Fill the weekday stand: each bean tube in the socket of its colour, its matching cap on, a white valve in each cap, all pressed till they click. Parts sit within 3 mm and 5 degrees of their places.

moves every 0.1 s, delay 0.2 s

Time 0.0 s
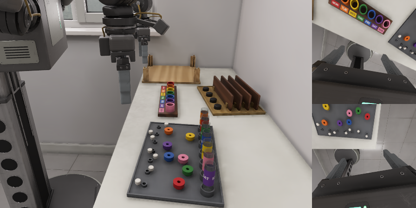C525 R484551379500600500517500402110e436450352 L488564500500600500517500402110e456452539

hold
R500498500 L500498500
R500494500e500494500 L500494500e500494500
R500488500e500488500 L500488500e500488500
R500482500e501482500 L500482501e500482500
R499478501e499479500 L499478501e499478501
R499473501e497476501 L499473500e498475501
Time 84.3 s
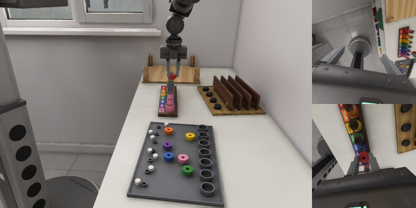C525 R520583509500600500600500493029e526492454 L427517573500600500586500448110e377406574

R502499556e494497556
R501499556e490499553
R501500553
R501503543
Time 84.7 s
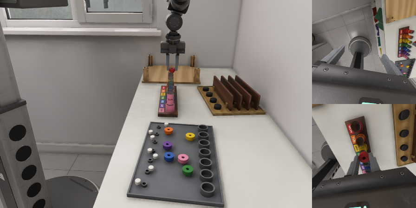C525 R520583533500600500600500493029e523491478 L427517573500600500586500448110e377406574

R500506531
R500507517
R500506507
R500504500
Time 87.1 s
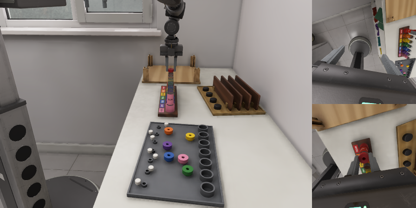C525 R520591548500600501600500493028e515496494 L426516572500600500585500448110e377406574

R501513498
R501508498
R501504498
R501501498499500500517
hold
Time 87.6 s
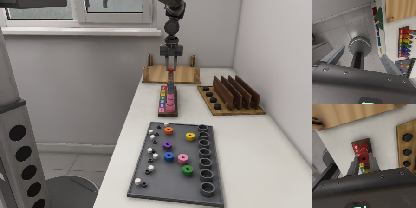C525 R520591548500600500600500494028e516496493 L427517573500600500586500448110e377406574

R500501499
hold
R499498500
R500491500
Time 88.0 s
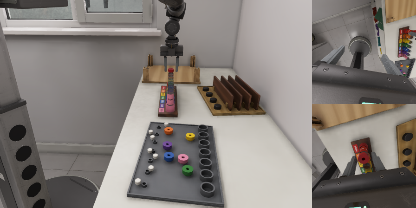C525 R521591548500600500600500493045e516496493 L427517573500600500586500448110e376406574

R500484498
R499480489
R498481476
R497488461e517487462
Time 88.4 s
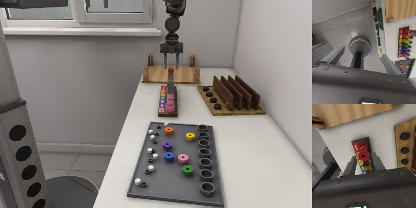C525 R520585546500600500600500493045e518493490 L427517573500600500586500448110e377406574

R497497449e517487455
R496502443e514491450
R495503444e510495448
R495504444e507495448
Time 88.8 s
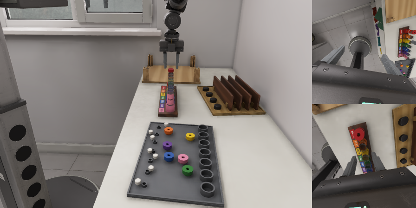C525 R519583527501600500600499493045e525489472 L427517573500600500585500448110e377406574

R495504444
R495503444
R495503444
R496504444
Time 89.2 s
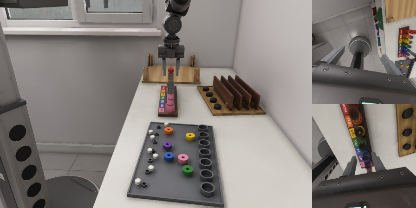C525 R517584503501600500600499493045e527486451 L427517573500600500586500448110e377406574

R496504444
R496504444
R496505444500499500500
R495510445
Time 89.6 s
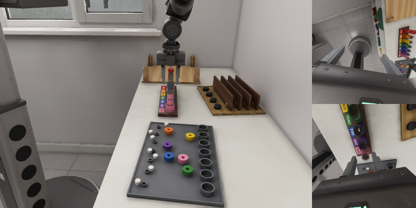C525 R516586480501600500600499493045e525482431 L427517573500600500586500448110e377406574

R495516448
R496523450
R497528453
R497532455
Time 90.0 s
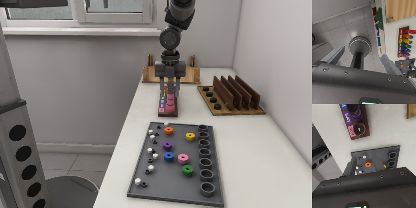C525 R514592458501600500600499494045e520477417 L427517573500600500586500448110e377406574

R497532457
R497528466
R498522477
R499516489
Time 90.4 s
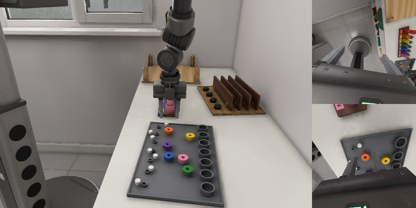C525 R513605441500600500600500494045e519479414 L427517573500600500586500448110e377406574

R499509496
R500504500
hold
hold
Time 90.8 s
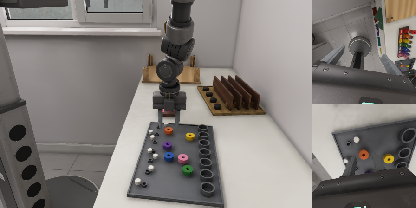C525 R513610438500600500600500494045e519482414 L427517573500600500586500448110e377406574

R499499500
hold
R500503501
R500506501
R500509501
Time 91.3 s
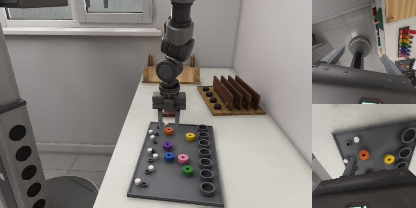C525 R513610438501600500600499494045e519482415 L427517573500600500586500448110e377406574

R500509500
R500506500
R500503500
hold
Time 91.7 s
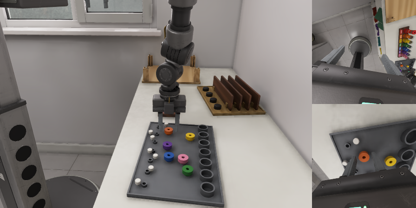C525 R513613438500600500600500494045e519485416 L427517573500600500586500448110e377406574

R499500500
R499500500500500501460
R500500500500500501460
R500500500500500500460
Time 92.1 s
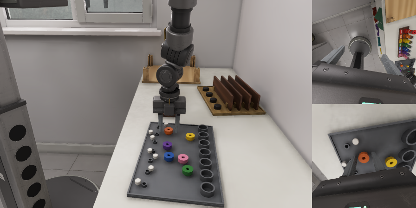C525 R513614438500600500600500494045e519485416 L427517573500600500586500448110e377406574

R500500500500500500471
R499499500
R500494500
R500487502
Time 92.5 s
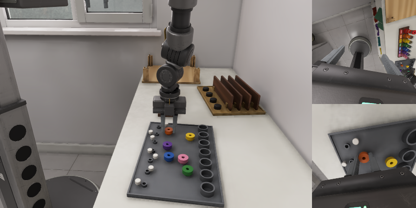C525 R513614438500600500600500494028e519485416 L427517573500600500586500448110e377406574

R501475511
R501465521
R502462533
R503464542500500500500
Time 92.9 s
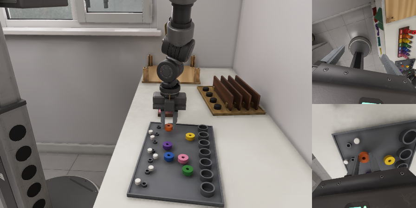C525 R513607441500600500600500494028e519479414 L427517573500600500586500448110e377406574

R504465546
R504467547
R504473550
R504478552e511511532
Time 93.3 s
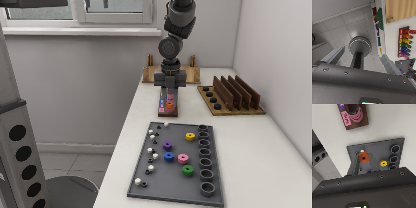C525 R514591458500600500600500494028e520476416 L427517573500600500586500448110e377406574

R503486555e513512540
R504493557
R504497558
R504497557
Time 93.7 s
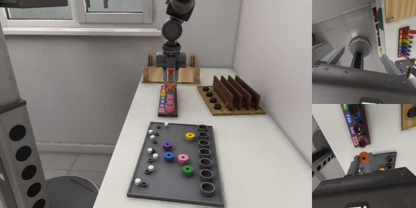C525 R516583480500600500600500494028e525481432 L427517573500600500585500448110e377406574

R504497557
R504497556
R504497557
R504497557
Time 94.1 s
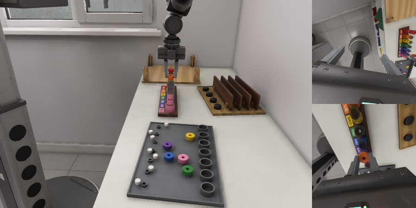C525 R518582504500600500600500494028e527487453 L427517573500600500586500448110e377406574

R504498556e494503553
R503500552
R503506539
R501512524
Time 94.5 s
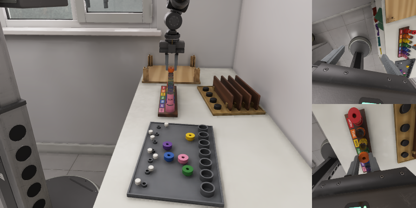C525 R519581527499600500600501494028e524489475 L427517573500600500586500448110e377405574

R501512511
R500509503
R500504499
R500501499
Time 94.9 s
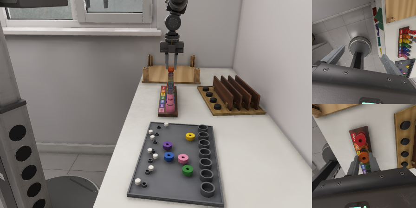C525 R520585537500600500600500494028e522492482 L427517573500600500586500448110e377406574

hold
hold
hold
R500502500
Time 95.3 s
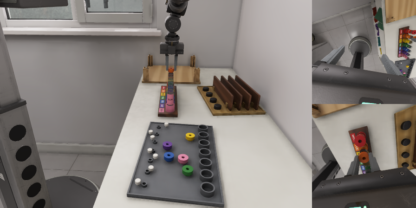C525 R520586537500600500600500494028e522492482 L427517573500600500586500448110e377406574

R499504500
R499506499
R500507500
R500508500
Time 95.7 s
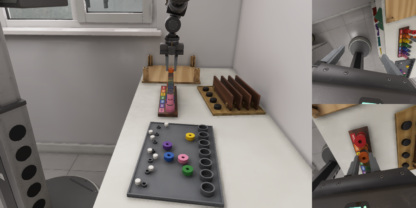C525 R520587537500600500600500494028e521493482 L427517573500600500586500448110e377406574

R499508500
R499508500
R500509500
R500512500
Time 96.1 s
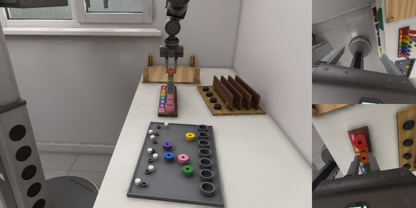C525 R520590537500600500600500494028e521495482 L427517573500600500586500448110e377405574

R500515500
R500518500
R500520500
hold
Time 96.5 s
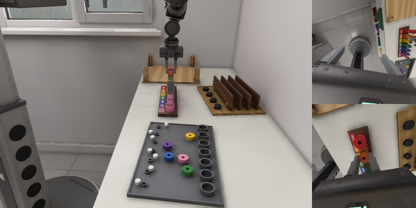C525 R520590537501600500600500494028e520495483 L426516573500600500585500448110e377406575

hold
hold
R501513498
R501507498
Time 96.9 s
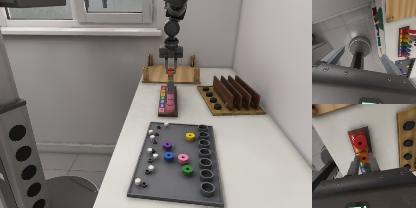C525 R519591537501600501600499494028e520495483 L426517572500600500585500448110e377406575

R501504499
R500501499499500500517
R500500499
hold
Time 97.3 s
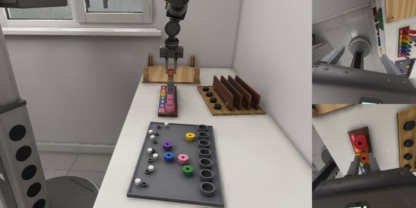C525 R520591537500600500600500494028e521495482 L427517573500600500586500448110e377406574

hold
hold
hold
R499498500
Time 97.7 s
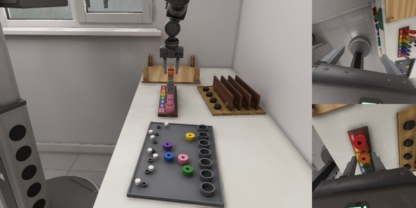C525 R520591537500600500600500494045e521495482 L427517573500600500586500448110e377405574

R499492500
R500485498
R501481489500501500500
R502482476500502500500
